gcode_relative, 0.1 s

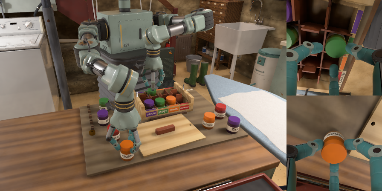R 664 -343 69, -1 0 -100, 33 95 0, 40, tips 0 -29 146, 24 14 146, -24 14 146. L 392 -55 107, 1 0 -100, -89 -46 -1, 46, tips 0 31 146, 27 -15 146, -26 -16 146. Base. Camera 1157 -578 549, -75 46 -47, 53 85 -1

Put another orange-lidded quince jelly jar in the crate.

T1 G91 G1 X-0.4 Y0.6 Z11.0 A0.1 B-0.2 C0.2 S24.3
T2 G91 G1 X14.7 Y8.9 Z0.1 A-0.1 B-0.1 C4.2 S48.8
T2 M100 (index) 1.0 -1.2 0.1
